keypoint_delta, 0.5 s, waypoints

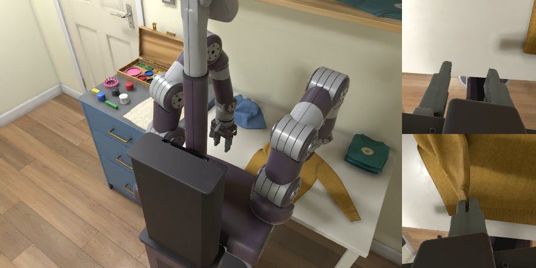R 332 885 805, -33 90 29, 67 43 -60, 2. L 90 880 878, -1 100 1, 75 1 -66, 44. Base. Camera 1751, 0 68 73, 100 0 0

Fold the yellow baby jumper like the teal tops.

R531536473492494507486492513 L574532458499500501506501495 B500500500
